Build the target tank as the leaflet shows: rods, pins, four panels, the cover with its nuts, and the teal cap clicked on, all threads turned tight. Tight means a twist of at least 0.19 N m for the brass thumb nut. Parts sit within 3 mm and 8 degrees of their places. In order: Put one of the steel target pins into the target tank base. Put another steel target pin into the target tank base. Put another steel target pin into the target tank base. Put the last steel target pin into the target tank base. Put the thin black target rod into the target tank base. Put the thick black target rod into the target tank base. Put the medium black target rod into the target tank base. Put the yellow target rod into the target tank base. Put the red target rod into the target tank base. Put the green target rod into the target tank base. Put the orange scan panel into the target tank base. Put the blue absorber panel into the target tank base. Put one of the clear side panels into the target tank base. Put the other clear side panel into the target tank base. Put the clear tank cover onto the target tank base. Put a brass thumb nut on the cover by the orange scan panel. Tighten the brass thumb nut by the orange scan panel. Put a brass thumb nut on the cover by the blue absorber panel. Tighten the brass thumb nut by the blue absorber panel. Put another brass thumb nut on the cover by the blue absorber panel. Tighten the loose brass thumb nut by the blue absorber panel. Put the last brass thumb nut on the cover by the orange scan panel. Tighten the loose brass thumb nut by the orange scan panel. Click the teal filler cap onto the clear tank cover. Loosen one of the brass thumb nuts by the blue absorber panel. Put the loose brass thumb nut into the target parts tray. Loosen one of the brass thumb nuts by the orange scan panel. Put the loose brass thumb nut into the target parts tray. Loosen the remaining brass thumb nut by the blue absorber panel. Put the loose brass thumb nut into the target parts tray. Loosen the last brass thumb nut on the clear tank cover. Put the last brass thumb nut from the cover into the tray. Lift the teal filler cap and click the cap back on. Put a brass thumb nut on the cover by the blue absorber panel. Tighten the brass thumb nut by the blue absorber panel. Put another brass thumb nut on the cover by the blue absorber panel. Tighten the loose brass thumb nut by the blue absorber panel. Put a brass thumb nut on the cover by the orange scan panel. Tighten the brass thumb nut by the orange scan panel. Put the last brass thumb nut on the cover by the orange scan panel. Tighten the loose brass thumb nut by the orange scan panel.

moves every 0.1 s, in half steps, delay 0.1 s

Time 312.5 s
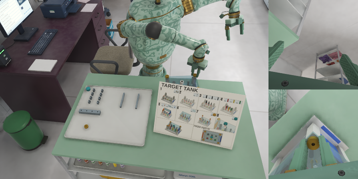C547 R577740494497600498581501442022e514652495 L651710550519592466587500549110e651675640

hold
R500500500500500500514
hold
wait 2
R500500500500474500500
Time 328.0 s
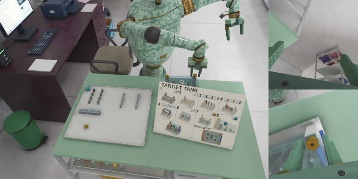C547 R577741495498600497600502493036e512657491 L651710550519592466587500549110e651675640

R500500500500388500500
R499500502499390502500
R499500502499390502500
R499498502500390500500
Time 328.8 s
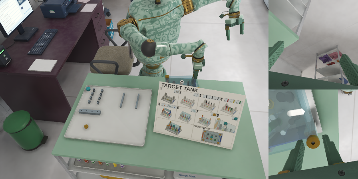C547 R578741495501600499498501600036e507673484 L651710550519592466587500549110e651674640

R500500500498388499500
R499500502498390499500
R499500502500388500500
R499500502500388500500
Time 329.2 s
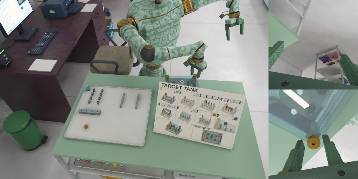C547 R578741495501600500425500566036e506681483 L651710550519592466587500549110e651675640

R499500502498390499500
R499500502498390499500
R499498502499388502500
R498500499499388502500
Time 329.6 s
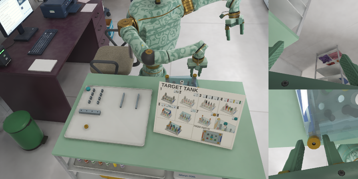C547 R578741495499600501401499488036e506688484 L651710550519592466587500549110e651675640

R498500499500390500500
R499500502500394500500
R499498502500398500500
R499500502500410500500
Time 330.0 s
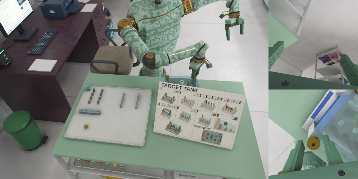C547 R578741495497600501441499419036e508694486 L651710550519592466587500549110e651675640

R498500499500426500500
R498500499500444500500
R500498500500462500500
R499500502498480499500
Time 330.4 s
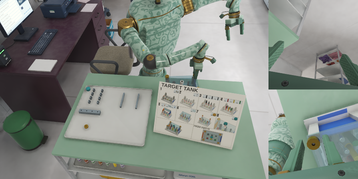C547 R578741495496600500494500400036e509698487 L651710550519592466587500549110e651675640

hold
hold
R500498500500500500464
hold
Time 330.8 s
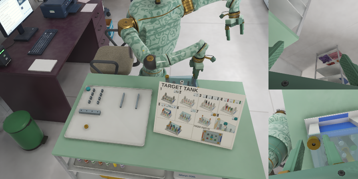C547 R578741495496600499503499400036e509699487 L651710550519592466587500549110e651675640

hold
hold
R499498502500508500500
R500498500500546500500
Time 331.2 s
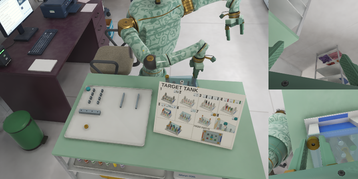C547 R578741495496600499504499400023e509698487 L651710550519592466587500549110e651675640

R500498500501586498500
R500498500501604498500
R500498500500606500500e495478491
R499498502500608500500
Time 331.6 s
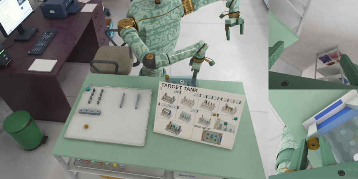C547 R578741495497600500453499412023e508694486 L651710550519592466587500549110e651675640

R499498502500608500500
R499498502500606500500
R499498502500606500500
R499498502500608500500
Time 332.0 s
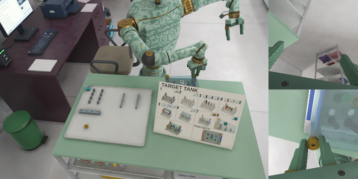C547 R577741495499600501404499473022e507689484 L651710550519592466587500549110e651675640

R499498502500608500500
R499498502501606498500
R501498503501608498500
R502498501500608500500
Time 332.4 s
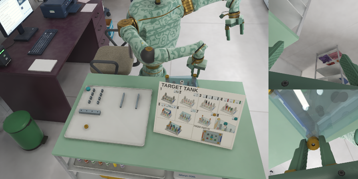C547 R577741495500600500414500551022e506682483 L651710550519592466587500549110e651675640

R502498501500608500500
R502498501500606500500
R502498501500606500500
R502498501501606498500
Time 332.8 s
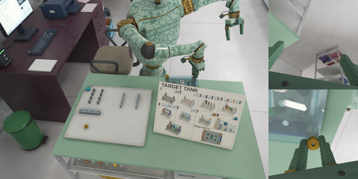C547 R577741495501600499478501597022e506675484 L651710550519592466587500549110e651675640

R502498501501608498500
R502498501500608500500
R502498501500606500500
R502498501500606500500
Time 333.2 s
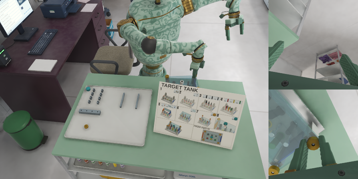C547 R577741495500600497555502584022e508667486 L651710550519592466587500549110e651675640

R502498501498606499500
R500498500498608499500
R500498500500606500500
R500498500500598500500
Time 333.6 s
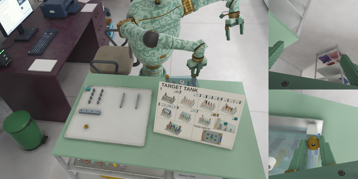C547 R577741495498600497598502519022e511660489 L651710550519592466587500549110e651675640

R500498500500588500500
R500498500500574500500
R500498500500558500500
R500498500498532499500
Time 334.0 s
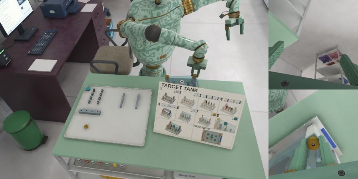C547 R577741495497600498589501454022e513654493 L651710550519592466587500549110e651675640

hold
hold
R500498500500500500514
hold
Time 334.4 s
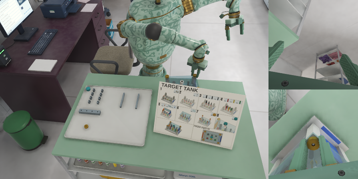C547 R577741495497600497582501442022e514653494 L651710550519592466587500549110e651675640

hold
hold
R500500500500492500500
R500500500500454500500
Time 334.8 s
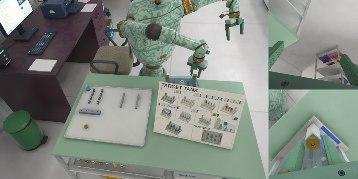C547 R577741495497600497582501442036e514653494 L651710550519592466587500549110e651675640

R498500499500412500500
R498500499500392500500
R500500500500388500500e486530481
R499500502500390500500
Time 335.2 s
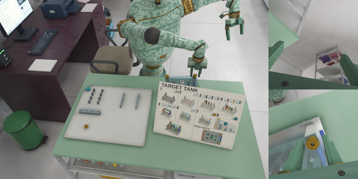C547 R577741494498600497600502493036e511658490 L651710550519592466587500549110e651675640

R499498502500390500500
R499500502500388500500
R500500500498388499500
R500500500498390499500
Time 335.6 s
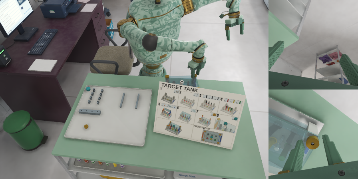C547 R578741495500600497572502569036e509666486 L651710550519592466587500549110e651675640

R499500502499390502500
R499500502499388502500
R500500500500390500500
R500500500500390500500
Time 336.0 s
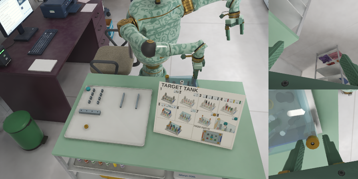C547 R578741495501600498497502600036e507674484 L651710550519592466587500549110e651675640

R499500502500390500500
R499498502500390500500
R499498502498390499500
R499500502498388499500
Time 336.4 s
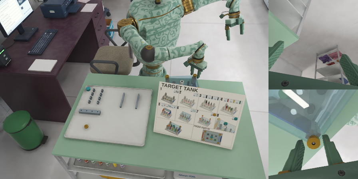C547 R578741495500600501425500566036e506682483 L651710550519592466587500549110e651675640

R499500502500390500500
R499500502500390500500
R497500501500390500500
R497500501498390499500
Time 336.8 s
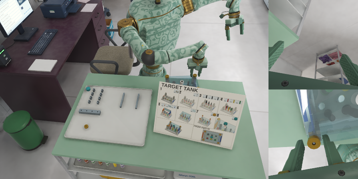C547 R578741495499600502401499488036e506688484 L651710550519592466587500549110e651675640

R500500500498390499500
R500500500499392502500
R500498500499398502500
R499498502500410500500
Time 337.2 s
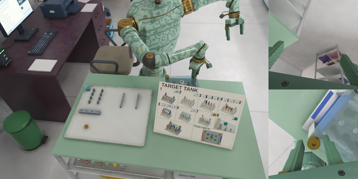C547 R578741495497600501441499419036e508694486 L651710550519592466587500549110e651675640

R497500501500426500500
R498500499500444500500
R500500500500460500500
R500500500498480499500
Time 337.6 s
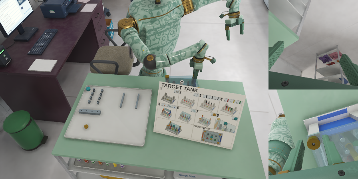C547 R578741495496600500494500400036e509698487 L651710550519592466587500549110e651675640

hold
hold
R499498502502502501464
hold
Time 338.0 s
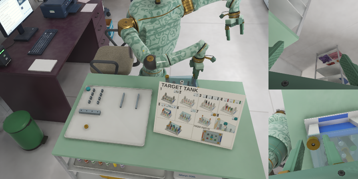C547 R578741495496600499504499400036e509699487 L651710550519592466587500549110e651675640

R499498502500500500500
hold
R499498502500506500500
R500498500500544500500
